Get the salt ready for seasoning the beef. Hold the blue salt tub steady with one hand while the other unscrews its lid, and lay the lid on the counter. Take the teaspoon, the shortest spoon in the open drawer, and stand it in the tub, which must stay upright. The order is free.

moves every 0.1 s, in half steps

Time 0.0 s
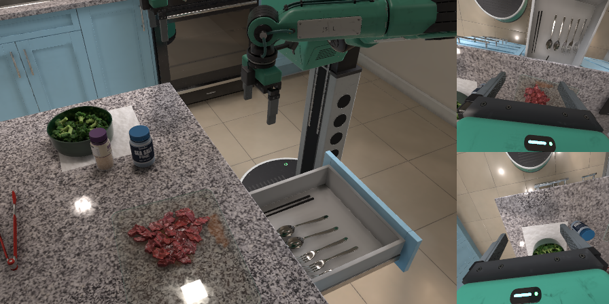C540 R443641564499600500543500410110e440607655 L518646462499600500543500410110e612585461

R501498504 L501498504
L502498502
L504496499
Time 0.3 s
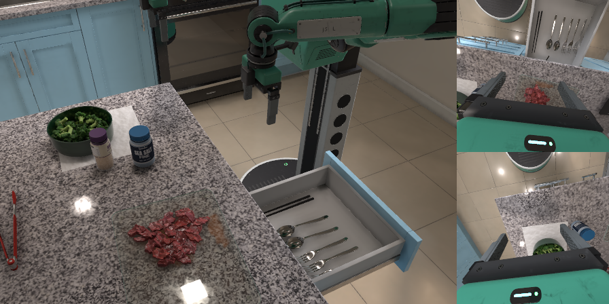C540 R443641564499600500543500410110e440607655 L518646462499600500543500410110e611585461

L509496496
L513498491500502502500
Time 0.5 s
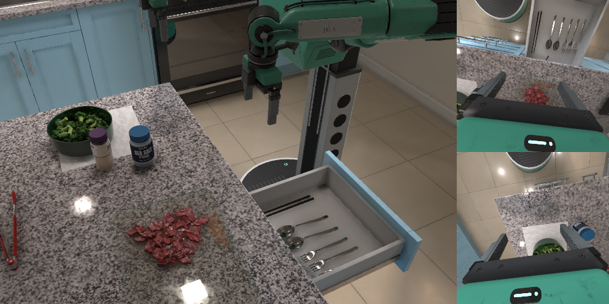C540 R443641564499600500543500410110e440607655 L518646461499600500543500410110e612585460

L518498486e515506501
L523498481500502502500e519506502
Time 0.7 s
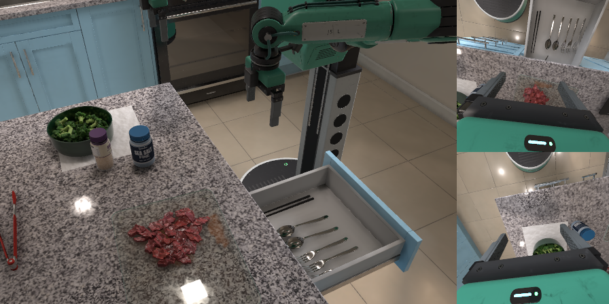C540 R443641564499600500543500410110e440607655 L520646460499600501542501409110e614587460

L526498478501504504500e525512501
L530500476501504504500e528520498
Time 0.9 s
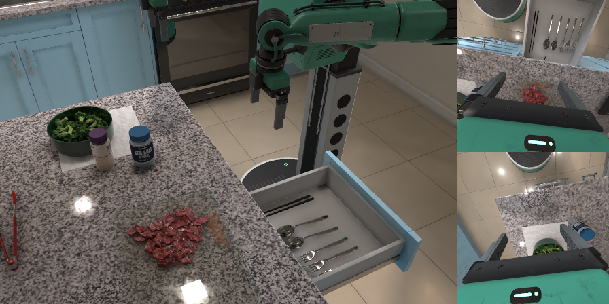C540 R443641564499600500543500410110e440607655 L523646457497600501541502409110e617588460

L533504473501506504500e530524498
L535508472503506504500e532530498
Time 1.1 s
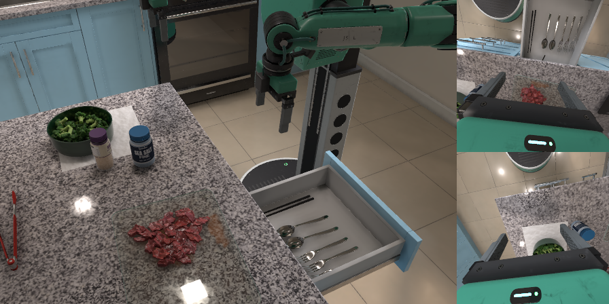C540 R443641564499600500543500410110e440607655 L526647454496600502539503408110e621591460

L536510474503508504500e532534498
L534514477503510505500e532540498
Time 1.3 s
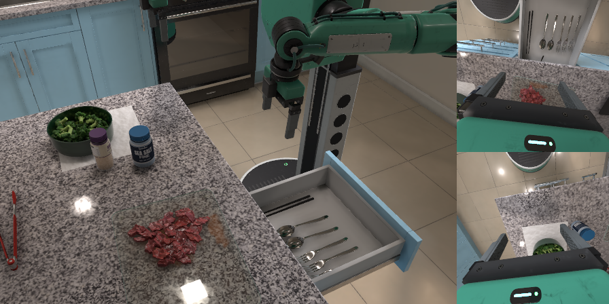C540 R443641564499600500543500410110e440607655 L529648451494600503537505407110e625595460

L532518477503512505500e530544496
L531524480505514505500e527550494
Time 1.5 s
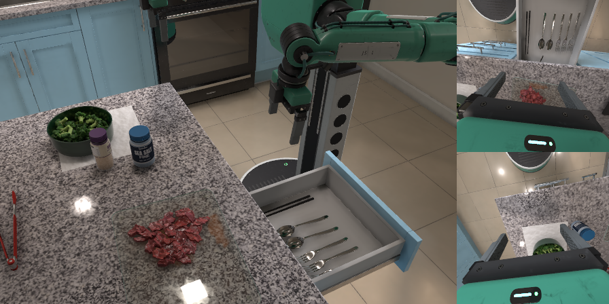C540 R443641564499600500543500410110e440607655 L533650448492600505533507406110e629600460

L527528482505518505500e521554494
L520534488507520507500
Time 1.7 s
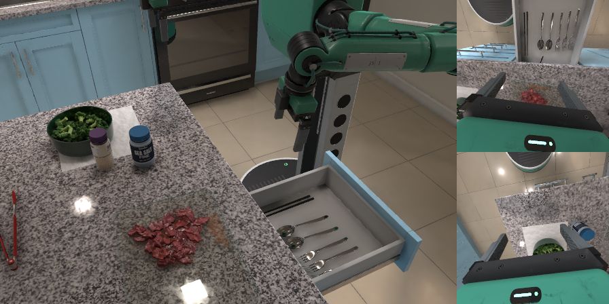C540 R443641564499600500543500410110e440607655 L535653446490599508527510404110e632606459

L513536493507522507500e513562491
L506538499506526507500e504566489
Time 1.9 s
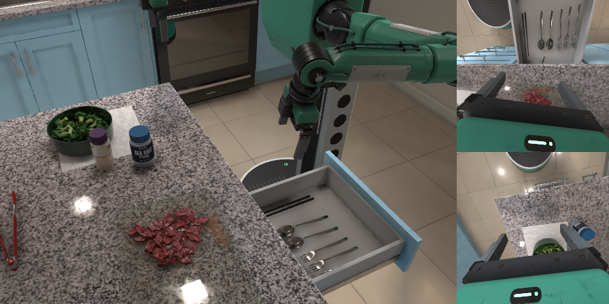C540 R443641564499600500543500410110e440607655 L536657444488599512519514403110e633613458

L497540505506528507500e495570487
L488540511506532507500e486578482
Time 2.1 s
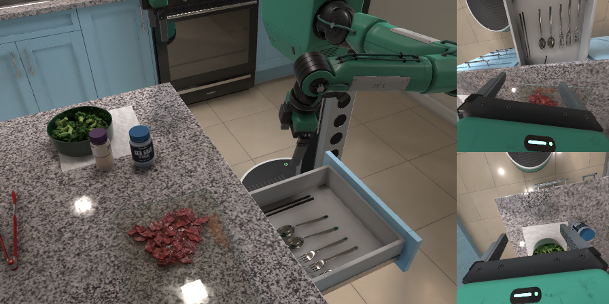C540 R443641564499600500543500410110e440608655 L536662444487598515508516402110e633619457

L477538517506534507500e474578481
L467534521504536507500e465576480
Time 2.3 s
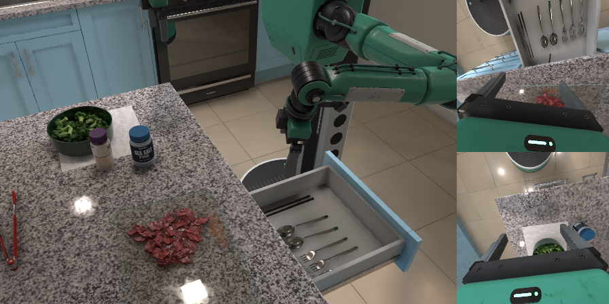C540 R443641564499600500543500410110e440607655 L534666446486597518496518402110e631626456

Re501500496 L460532524502538508500e455570481
L455528528500542508500e445562481
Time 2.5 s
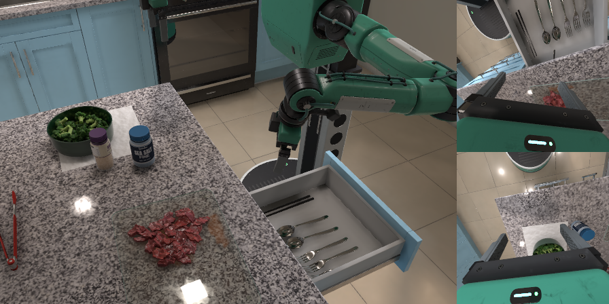C540 R443641564499600500543500410110e440607655 L530670447487597521483519403110e628632454

L445520532498546509500e437556480
L440516535497546507500e429540480
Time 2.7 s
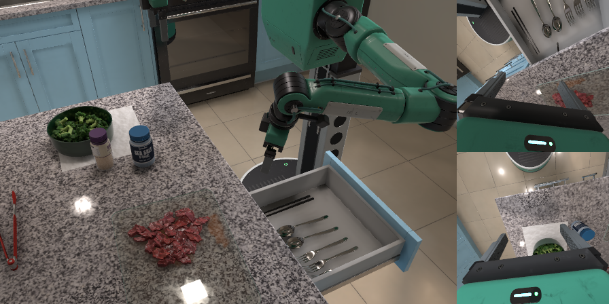C540 R443641564499600500543500410110e440607655 L524672450487597523466517408110e621638452

L440512535495542505500e431532483
L440504537493544506500e425524485
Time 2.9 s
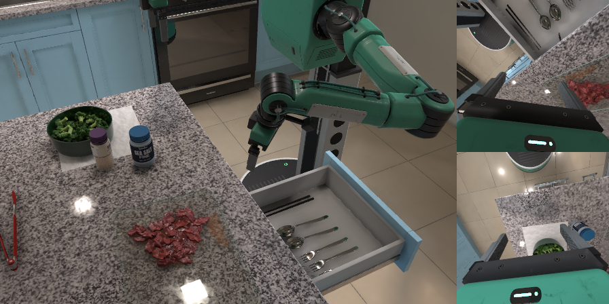C540 R443641564499600500543500410110e440607655 L518674454489597523452515414110e614641450

L442500536493544506500e424514487
L444494536491542504500e426504488
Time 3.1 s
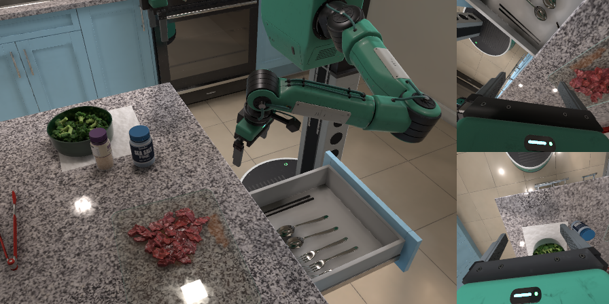C540 R443641564499600500543500410110e440607655 L512674457491597522438512422110e607642449

L446490535488540502500e427498490
L448488533488540502500e427490492
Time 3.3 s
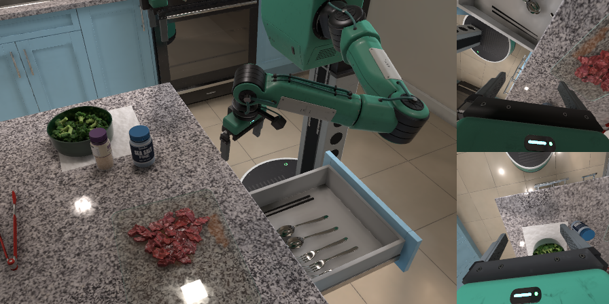C540 R443641564499600500543500410110e440607655 L506674461493598520427509432110e600642448

L453484530488538500500e434488495
L458482527486534501500e436480497
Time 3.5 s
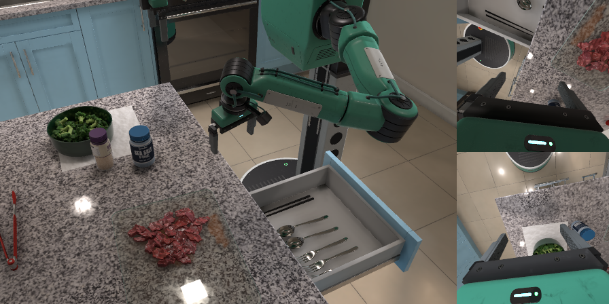C540 R443641564499600500543500410110e440607655 L501672464496599516418506443110e593641447

L460480526486530501500e445482499
L466480523488528500500e449482500
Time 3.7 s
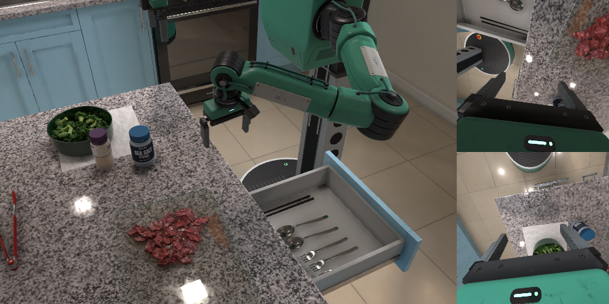C540 R443641564499600500543501410110e440607655 L496671466497599511412503452110e587639447

L469480520487526498500e455478501
L477484517489522498500e460480502
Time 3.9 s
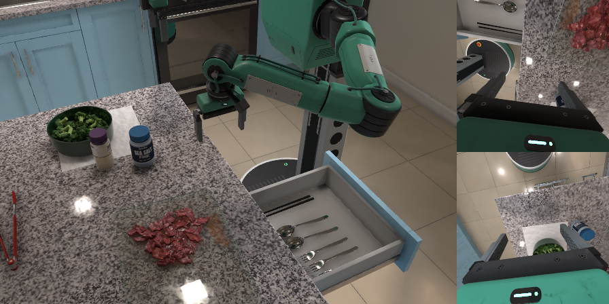C540 R443641564499600500543500410110e440607655 L493669468499600508408502460110e583636447

Re499506496 L478480515490518500500e464478503
L484486511492514500500e474480501
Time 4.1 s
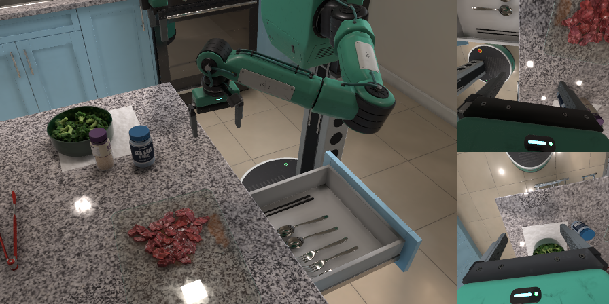C540 R443641564499600500543500410110e440607655 L491667469499600504406501467110e580634448

L488488511494512499500
L491488508496508499500
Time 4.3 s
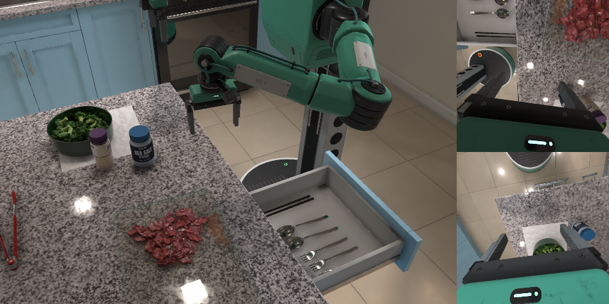C540 R443641564499600500543500410110e440608655 L489666470500600502404500471110e577632448

L495492505496504501500
L499496504498502500500
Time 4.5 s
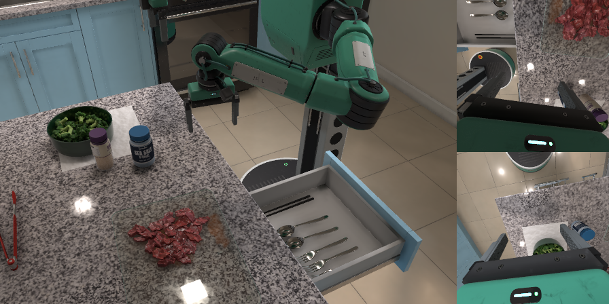C540 R443641564499600500543500410110e440608655 L488666470500600500404500473110e576632448

hold
hold
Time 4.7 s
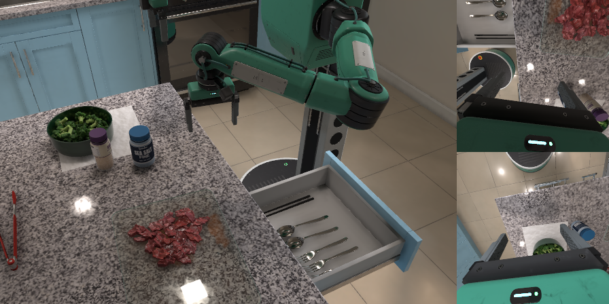C540 R443641564499600500543500410110e440608655 L488666471500600500404500473110e576632448

L502498502
hold
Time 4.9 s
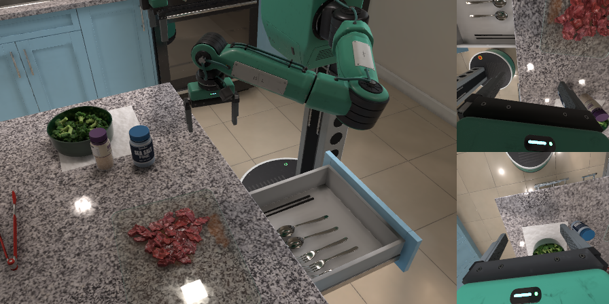C540 R443641564499600500543500410110e440608655 L489666470500600500404500473110e576632448

L503496504
L503494505
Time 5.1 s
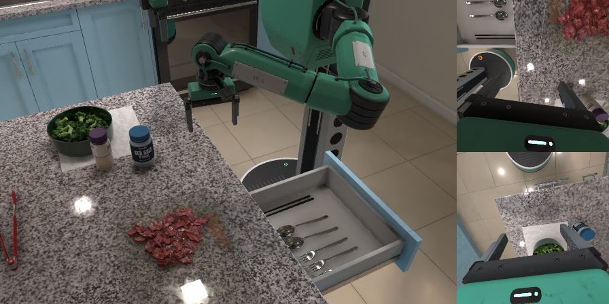C540 R443641564499600500543500410110e440608655 L489665471500600500404500473110e576632448

hold
hold
hold
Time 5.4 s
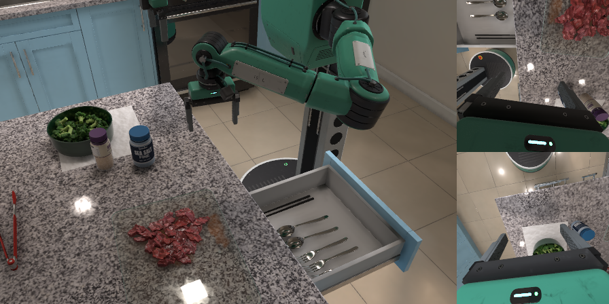C540 R443641564499600500543500410110e440608655 L489665471500600500404500473110e576632448

R502506498501506496500e503488493 L495498505500504500500
R503514493504514491500e504484489 L487500509500508500500
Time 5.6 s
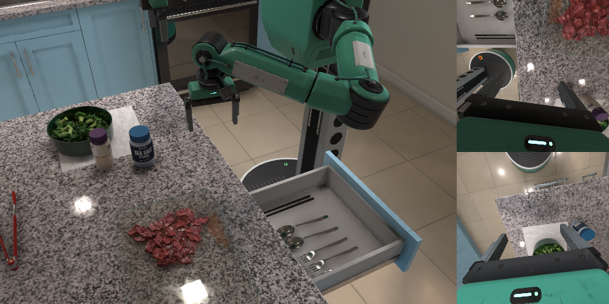C540 R443641564500600500542500409110e440607655 L488665471500600500403500474110e576632448

R501526485507526482500e503494475 L476500513500514500500
R500536478507536476500 L466502515500518500497
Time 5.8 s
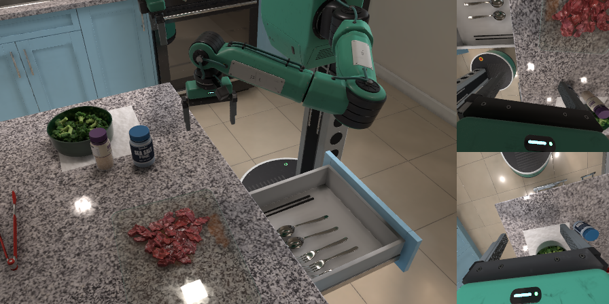C540 R444644562506600503534500406110e441605653 L486665472500600500402500479110e574631448

R500542471507542472500 L458502517500520500500
R500544469504544471500 L457502517498522500500
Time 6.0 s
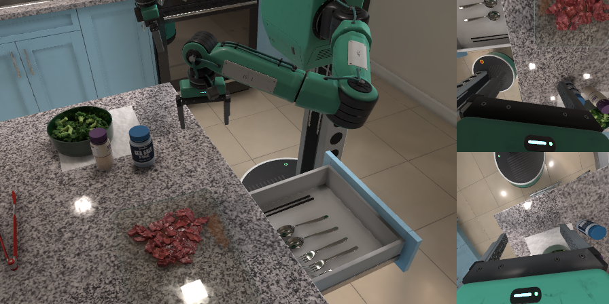C540 R443648559517599504520500402110e440609649 L482666473500600501401500486107e569632449

R501544467502546469500 L457500519498524500500
R503544467500546469500 L457500521500524500500
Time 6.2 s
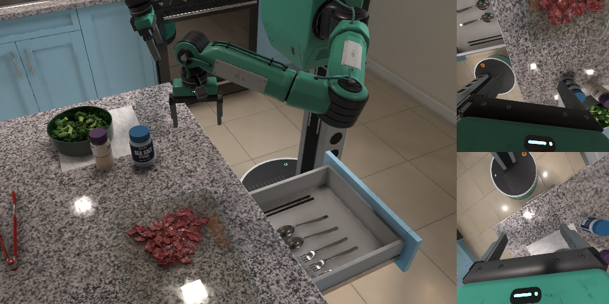C540 R443653555528596501503500400110e440613647 L477666475500600500400500494107e564632450

R503542467498544470500 L457500521500522500500
R501542463496544468500 L457502519500522500496
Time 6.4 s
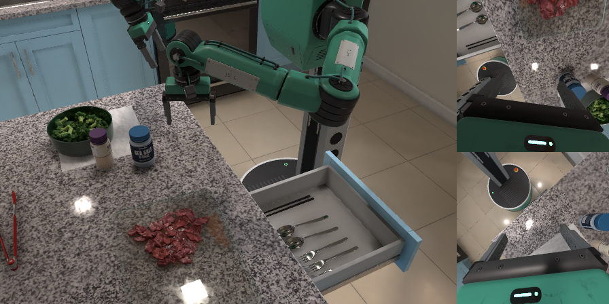C540 R443658551538592495487500401110e439618646 L473667477501600500400501503107e560632452

R498542462492546469500 L457500519500522502500
R498544462490546469500 L457500519500524502500
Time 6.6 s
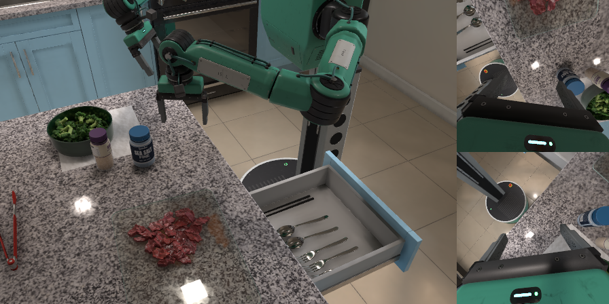C540 R443663547547587486471500404110e438624645 L468667478500600500401500511103e555632454

R496542462486546472500 L457500521498524500500e455492517
R496540460484546473500 L457502519498522500500
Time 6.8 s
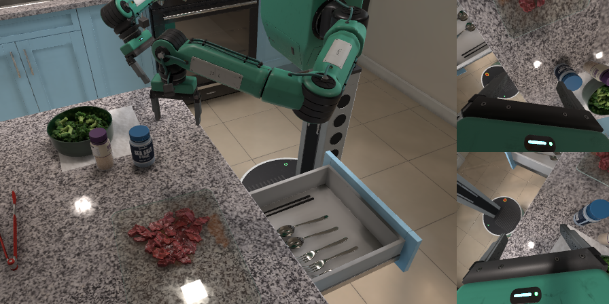C540 R443667542553581474455500411110e438630647 L463667480500600500402500520103e551631455

R494540460483544475500e500558520 L457500519500522500500
R494540458481544475500e502560522 L459502519500522500496
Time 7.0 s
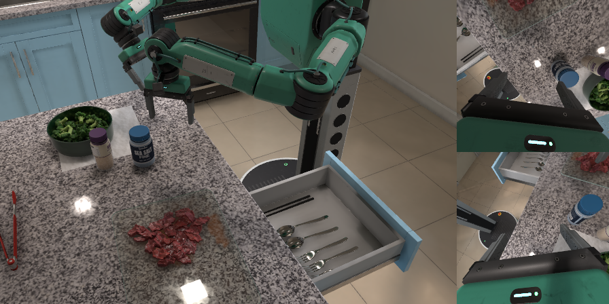C540 R442672538555574461442500419110e438636649 L459667482501600500404501527103e546631457

R492540459479546476500e503562526 L459502519500524502500
R492542459477546478500e506566529 L459506519500524502500
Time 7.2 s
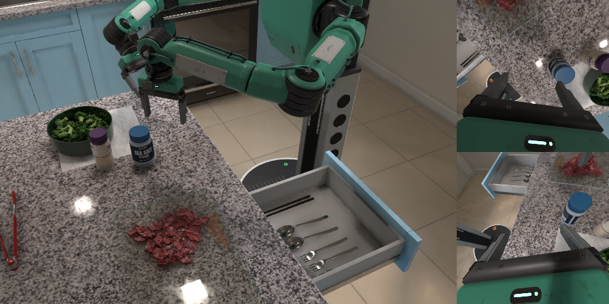C540 R441676533553566447429501430110e438642652 L454668483500600500406500535099e542630459

R490540459474546481500 L459504519500522500500
R488538460472546483500 L459506519500522500496
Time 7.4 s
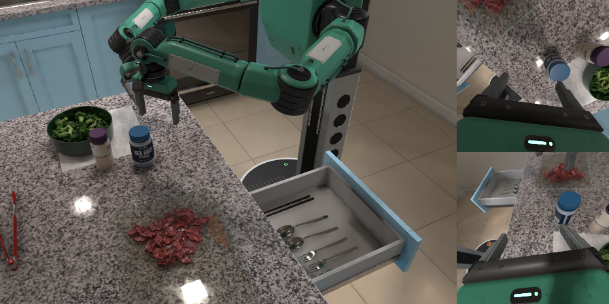C540 R439680528548557433418500442110e439649656 L450669485500600500410500543099e538631462

R488540460473546485500 L458508517500522500500
R486540460471546488500 L458510517498522502500
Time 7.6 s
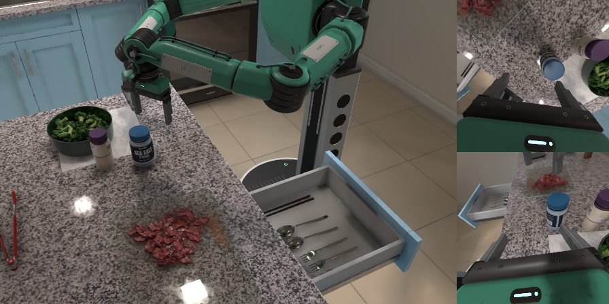C540 R438685524539547421410500456110e440656659 L445670487501600500414500550095e534631465

R486538460469546490500 L458510517498524502500
R484538462470546492500 L459510519500524500496
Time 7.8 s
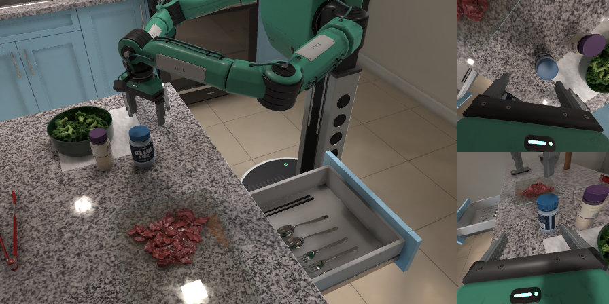C540 R436689520526536411404500472110e442663660 L440671488500600500418500558095e530631467

R485536466471544496500 L460508516500522500500
R486534470471540498500 L464508515500520500500
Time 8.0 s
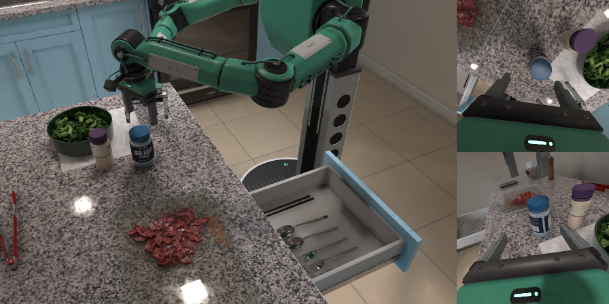C540 R434693516513526404401500487110e445669660 L436672490501600500423500564091e526631471

R491524475478532500500 L474506511500516502500
R495514485486522501500 L483504507500510502500
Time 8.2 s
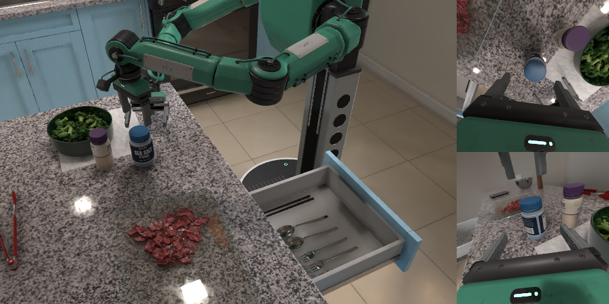C540 R433696513501518402400500499110e447675659 L433673491500600500427500569091e523631473

R498504492492510502500
hold
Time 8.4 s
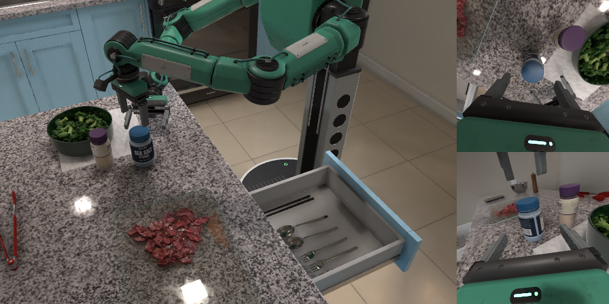C540 R432697512496514401400500504110e448677658 L431673492500600500429500570091e522632474

L503498504
hold
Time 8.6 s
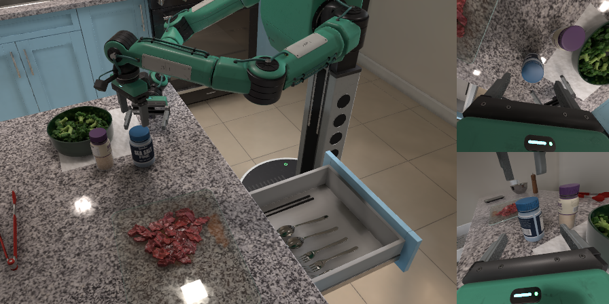C540 R432697512496514401400500504110e449678658 L432673492500600500429500570091e522632474

hold
hold
R504496501
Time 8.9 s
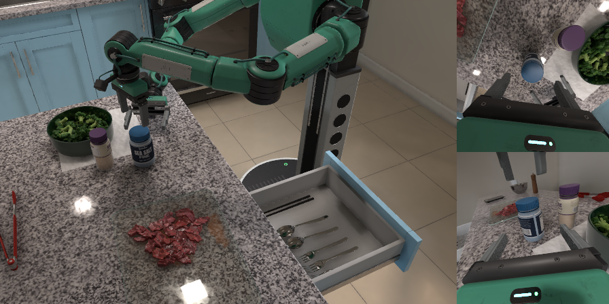C540 R432697512496514401400500504110e449678658 L431674492500600500429500570091e522632474

R505494503
hold
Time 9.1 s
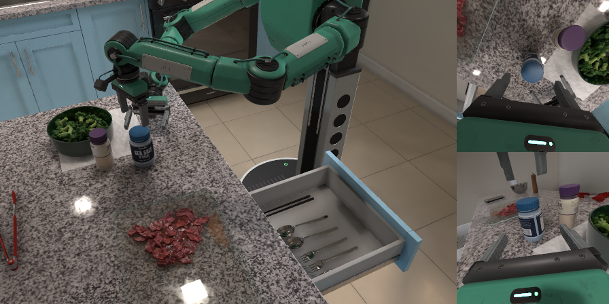C540 R432697512496514401400500504110e448677659 L431674492500600500429500570091e522632474

hold
hold
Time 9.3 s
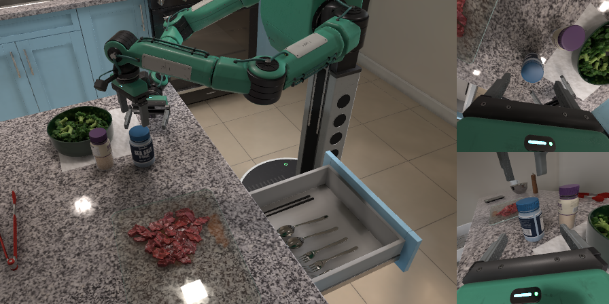C540 R432697512496514401400500504110e448677659 L432673492500600500429500570091e522632474

R504500491 L502504502
R506502478 L505512503
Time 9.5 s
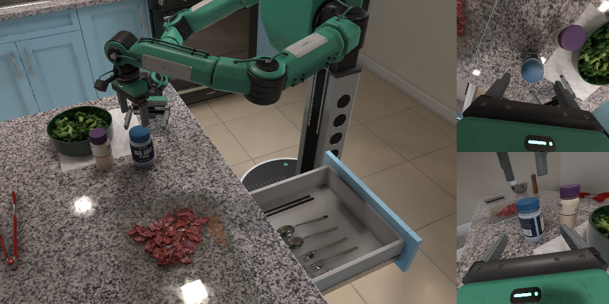C540 R432697511497514401400500504110e448677658 L432674492500600500429500570091e522632474

R506506460 L507526505
R507510445500500500496 L507534505500500500497
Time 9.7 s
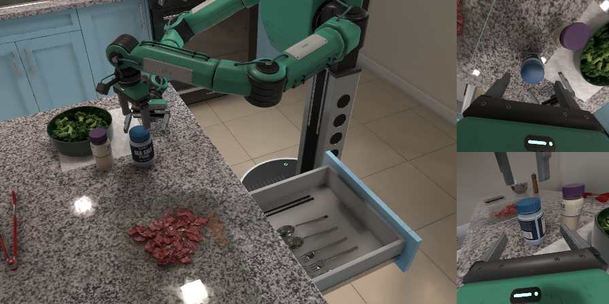C540 R433698506497514401400500503110e449678654 L432677492500600500429500570091e523633474

R508514437 L505536505
R505514436500502500492 L505534505500500500497
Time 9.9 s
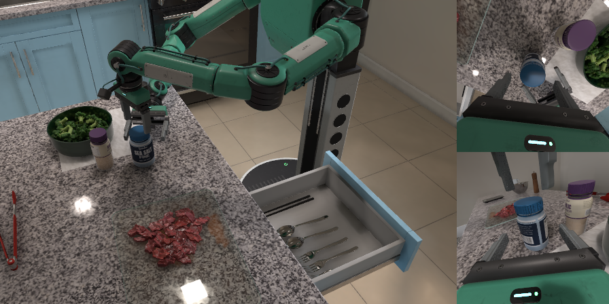C540 R433700499497514401400500503100e451681647 L432681493500600500429500570085e523635473

R502510438 L505530505
R501508443500500500493 L503526504500500500496
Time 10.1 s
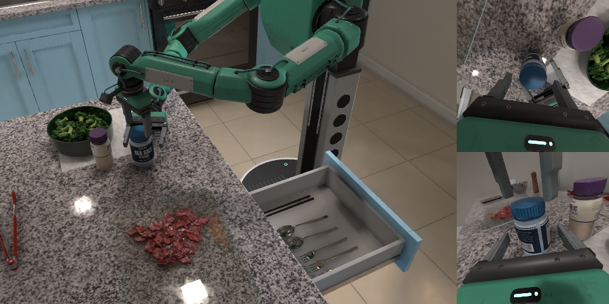C540 R433701493496514401400500504093e454683640 L433685493500600500429500570081e524637473

R503506453 L502524502
R501504463500500500497 L502524502e493508506
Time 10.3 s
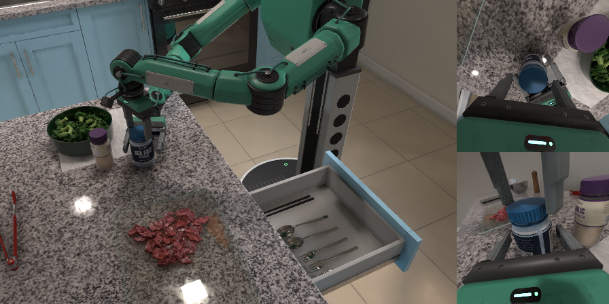C540 R433702488497514401400500503090e457685634 L433688493500600501429500570081e524639473

R501502475 L503516504
R502498487 L501508504
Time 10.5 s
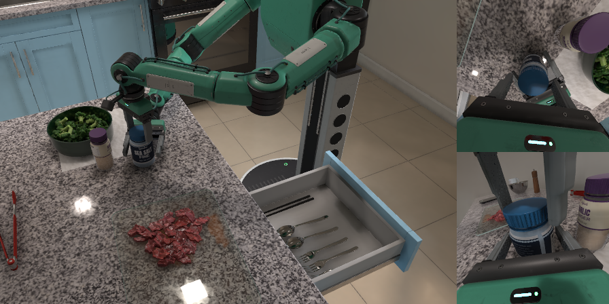C540 R433703485497514401400500503090e459686630 L433689493500600501429500570081e524639473

R502496498
hold
